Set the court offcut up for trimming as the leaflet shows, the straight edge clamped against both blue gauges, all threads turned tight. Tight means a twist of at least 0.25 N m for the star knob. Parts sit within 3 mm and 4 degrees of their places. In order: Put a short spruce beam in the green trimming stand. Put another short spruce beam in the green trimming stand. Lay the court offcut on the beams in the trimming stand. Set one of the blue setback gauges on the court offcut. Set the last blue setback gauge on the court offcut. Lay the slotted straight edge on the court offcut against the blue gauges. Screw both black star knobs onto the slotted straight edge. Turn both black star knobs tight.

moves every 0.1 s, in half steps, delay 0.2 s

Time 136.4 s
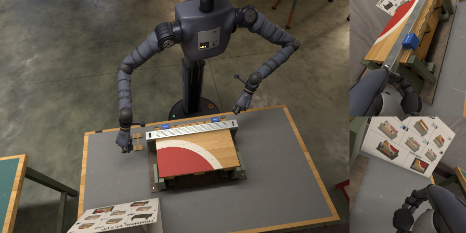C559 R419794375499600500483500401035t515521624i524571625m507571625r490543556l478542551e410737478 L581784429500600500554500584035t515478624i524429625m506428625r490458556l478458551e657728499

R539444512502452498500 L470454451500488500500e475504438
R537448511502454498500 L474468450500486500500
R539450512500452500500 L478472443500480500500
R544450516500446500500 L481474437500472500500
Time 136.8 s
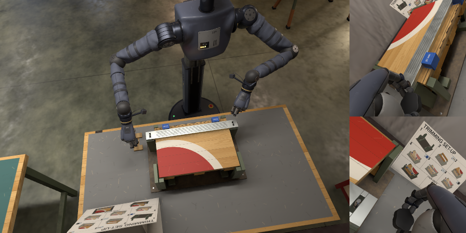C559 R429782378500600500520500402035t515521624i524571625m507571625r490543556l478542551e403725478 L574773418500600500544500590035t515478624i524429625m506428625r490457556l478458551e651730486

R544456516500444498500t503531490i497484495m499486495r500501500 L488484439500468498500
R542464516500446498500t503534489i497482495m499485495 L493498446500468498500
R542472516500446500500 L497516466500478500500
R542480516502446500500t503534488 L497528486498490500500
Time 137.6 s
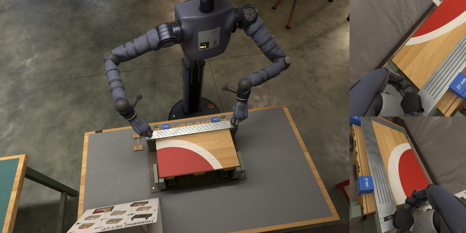C559 R447770385499600500585501447035t515521624i523572625m506571625r490543556l478542551e400715470 L571774403500600500517500599035t515478624i524429625m506428625r490457556l478458551e640735475

R504520501500494500500t502524494i499487497m500489497
hold
hold
hold
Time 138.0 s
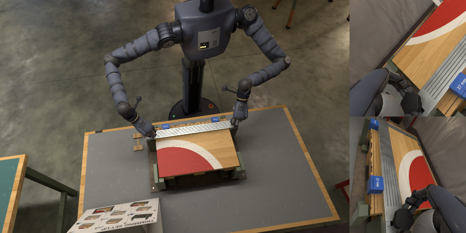C559 R449774386500600500588500453036t515521624i524572625m506571625r490543556l478542551e401716468 L571774403500600500517500599035t515478624i524429625m506428625r490457556l478458551e640735475

R500502500498500498500 L500504502500500498500
R498506500 L498506502498500498500
R498508500e500502502 L498508502
R498506500500506498500e499498504 L500506502498506500500
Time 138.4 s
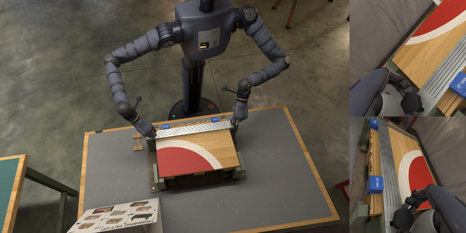C559 R449775386500600499588499453036t515521624i524571625m506571625r490543556l478542551e401717469 L571775403501600499517501598035t515478624i524429625m506428625r490457556l478458551e640736475

R500502500500538500500e495498526 L502504502500538500500
R500504502500570500500t502526493i498486497m500489496e499520547 L502504502502570500500
R500502502500582500500t502529491i498484496m500487495e518566560 L500504502500584500500e537440492
R500502502500584500500t503532489i497483495m500485494e544606556 L502504502500584500500
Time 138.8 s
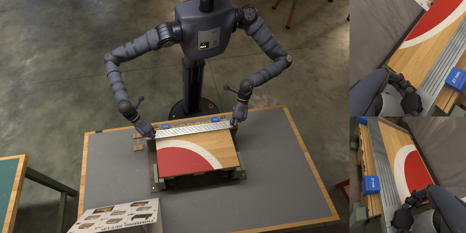C559 R449775386500600499573499431036t515521624i524571625m506571625r490543556l478542551e400718474 L571775403501600499543501590035t515478624i524429625m506428625r490457556l478458551e644731476

R500502500500584500500t504533489i497481495m500484494e553602538 L502504502500582500500
R500502500500584500500 L502502502500582500500
R500502500500584502500 L502502500500582502500
R500502500500586502500 L502502500502588502500
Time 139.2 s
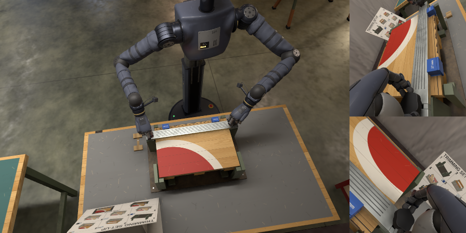C559 R449775386500600499519499402035t514522624i524572626m506572625r490543556l478542551e410737482 L571775403500600498588501548035t515478624i524429625m506428625r490457556l478458551e647722472

R500504502500596502500 L502502500502598500500
R500500500500584500500 L502500500500584500500
R500496500500544500500 L500496500500544502500
R500494502 L500494500
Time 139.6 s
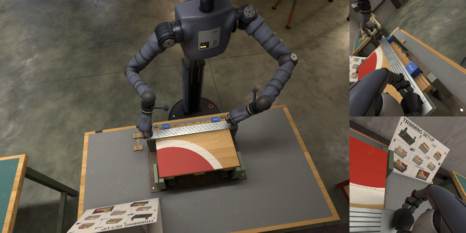C559 R449775386499600499455499411035t514521624i524571626m507571625r490543556l478542551e423751477 L571775403499600499599501485035t515478624i524429625m506428625r490457556l478458551e639721462

Rt505534488
hold
hold
R497500495500500500500t502519495i499489497m500491497 L492500502500500498500t502481495i498510498m500510497
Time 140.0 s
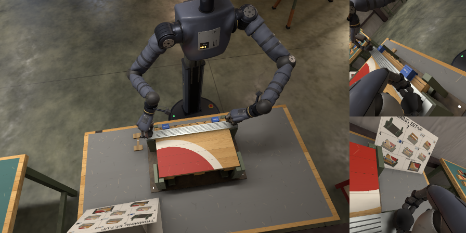C559 R449775386499600499450499413035t514522624i524572626m507571625r490543556l478542551e424752476 L571775403498600499598501480035t515478624i524429625m506428625r490457556l478458551e638721461

R496506489502500498500t500502500i500499500m500499500 L486504503501500496500t500498500i500501500m500501500
R494506489t500499500i500502500m500502500 L484504503t500501500i500498500m500498500
R495504487t500499500i500504500m500504500 L484504499t500501500i500496500m500496500
R503506475t501500499i500506500m500505500 L475506487t501500499i500494500m500494500
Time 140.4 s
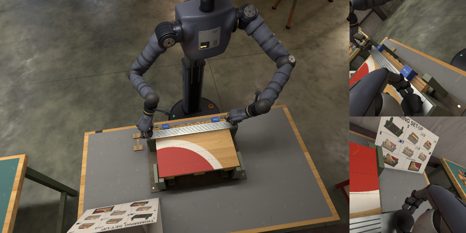C559 R449775385500600500450500413039t514517625i524571626m506571625r490543556l478542551e424752475 L570775404500600499598499480039t515483625i524430625m506429625r490457556l478458551e637721459

R511506461t501498499i500507500m500508500r500499502l500499501 L465506477t500502499i500492500m500492500r500501502l500501501
R502504451t503498500i500509500m500508500r500498503l500498504 L453504481t498501499i500492500m500492500r500501504l500501504
R486504450t503502500i500506500r500498507l501497504 L446504495m500495500r500502507l500501503
R468504462t502506500r500500505l501499505 L448504515t500493500l501502505
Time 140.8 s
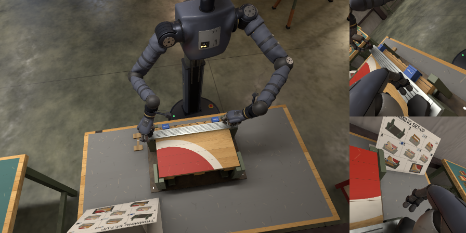C559 R450775378500600500450500413059t514505624i524579626m507579625r490542557l478541552e426752468 L565776400500600499598499480060t514495624i524421625m506420625r490458557l478459552e632721456

R455504479t499509500r500499503 L458504535t503492500r500500503l501500503
R453502501t495510500r500500502l500500503 L479502549t507492501r500500502l500500503
R457502521t492508501r500500502l500499502 L502504553t511493501r500500502l500500503e529502523
R471502539t490502501r500500502l500500502 L525504544t512499502r500500502l500500502
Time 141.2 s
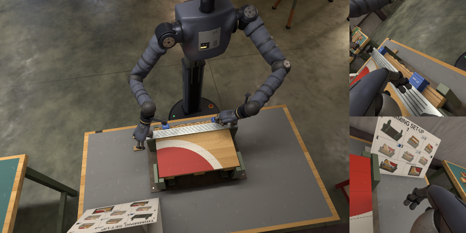C559 R443776372501600500450500414053t524514624i524582625m507582625r490541563l479540557e425751466 L557776404500600499598500479053t507486623i524418625m506418625r490459563l478460557e631723456

R491502547t491497500r500500502 L540504529t510504501r500500502
R513504542t492493500l501500501 L546504507t506507501l501500501
R529504535t495490500r500499501 L545506489t503510501
R542504518t500489501r500499501 L535506471t499511501
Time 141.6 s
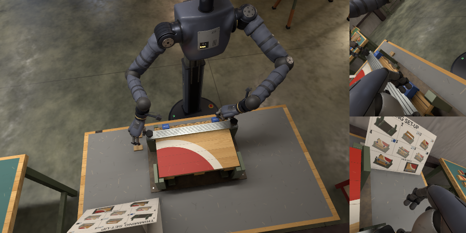C559 R439776380500600500450500413047t511520624i524582625m507582625r490541565l478539559e422750474 L562776410500600499598499479047t521480624i524418625m506418625r490459565l478460559e637722460

R547504501t503489501 L518504460t495511500
R541502481t507492501 L497504456t494509500l500501500
R530504465t510498501 L479504457t492504500
R509504455t511503500 L464504473t491498500
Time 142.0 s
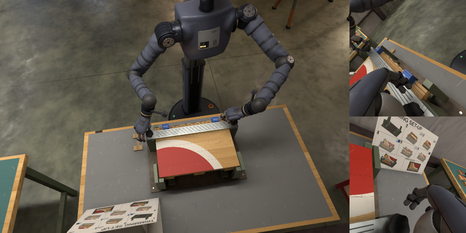C559 R448776382500600500450500413062t507505624i524582625m507582625r490540566l479539559e425752472 L567776404500600500598500480063t526496624i524418625m506418625r490459566l479461559e635722458

R491504455t509508500 L454502493t490492500
R473502467t505512500 L454500515t490487500
R460502484t500512500 L460502535t496485500e502502502
R454500505t497511500 L479502547t503485500
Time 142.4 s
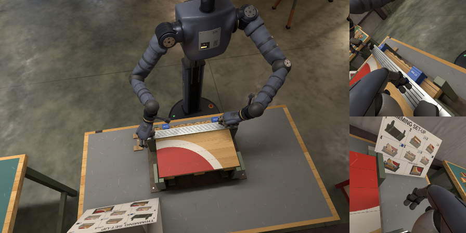C559 R448776373500600500450500413063t520505624i524582625m507582625r490540566l479539559e427752465 L560776400500600500598500480066t508499623i524418625m506418625r490459566l479461559e630722455

R460500522 L502500551t508488501
R475500538t492501500e477490539 L523502542t510494501
R493502544t491496501e482492542 L539504529t510500501
R511504545t493491501 L547506509t509505501
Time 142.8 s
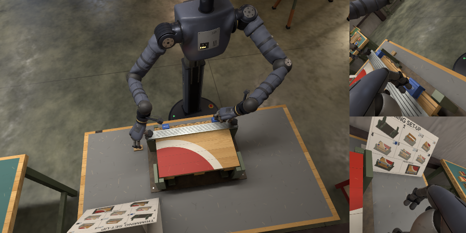C559 R439776375500600500450500414046t520522623i524582625m507582625r490540566l479539559e423750470 L558776408500600499598499479046t509479623i524418625m506418625r490459566l479461559e634723458

R530504537t496488501 L547506489t507510501
R543504520t500488501 L537506470t503514501
R549504498t503489500 L524506456t497517501
R544504477t506492500 L503506453t493517501
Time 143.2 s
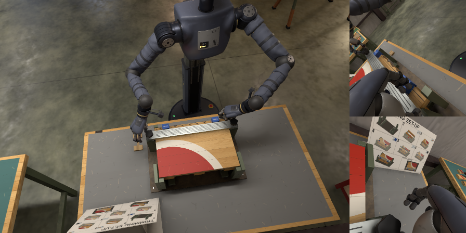C559 R443776383500600499450499413054t508514624i524582625m507582625r490540566l479539559e423751475 L566776408500600500598500479045t526478623i524418625m506418625r490459566l479461559e637722460

R531504463t508497500 L480506453t487512501
R507504456t508502501 L461504471t487503500
R489504457t507506501 L451502491500502500500t489496500
R471502469t503509501 L454502515t491491500
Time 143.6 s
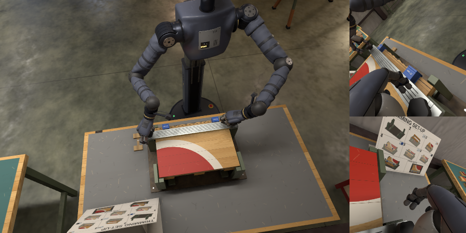C559 R450776377500600500450500413066t515501624i524582625m507582625r490540566l479539559e427753468 L564776400500600500598500480068t519501624i524418625m506418625r490459566l479461559e631722456

R458500484t500511500 L462502534t497489500
R454500503t496511500 L481502547t502488501e519502514
R459502520t493508500 L502502551t509489501
R473502538t492502500 L523502544t511494501
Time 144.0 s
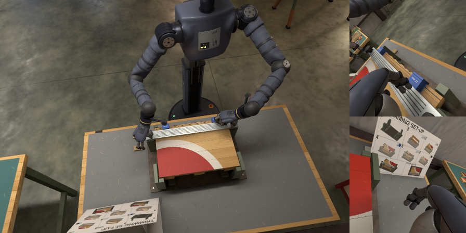C559 R443776372500600500450500414054t524513624i524582625m507582625r490540566l479539559e425751466 L557777404500600499598500479057t502490623i524418625m506418625r490459566l479461559e631723455

R491502547t490497500 L539504531t512501501
R513502546t492493500 L549504509t511506502
R532502536t494490500e499502525 L549506488t509511502
R544504518t499489500 L539508470t504515502
